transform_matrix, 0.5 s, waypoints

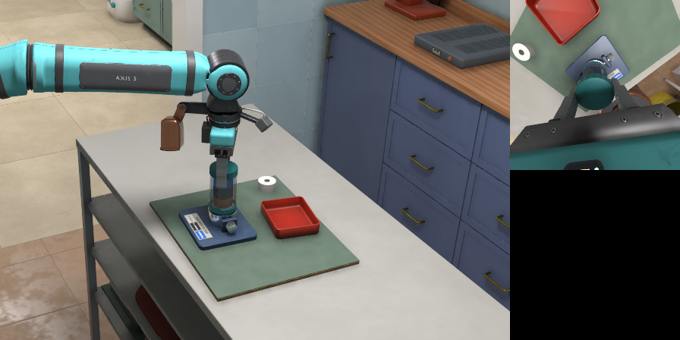R 742 16 139, 0 0 -100, -22 -98 0, 58. Camera 537 -1515 1024, 15 86 -49, 99 -15 4
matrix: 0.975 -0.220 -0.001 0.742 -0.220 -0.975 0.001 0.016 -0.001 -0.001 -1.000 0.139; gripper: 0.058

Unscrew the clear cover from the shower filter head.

matrix: 0.665 -0.747 -0.002 0.743 -0.747 -0.665 0.001 0.015 -0.002 0.001 -1.000 0.139; gripper: 0.076
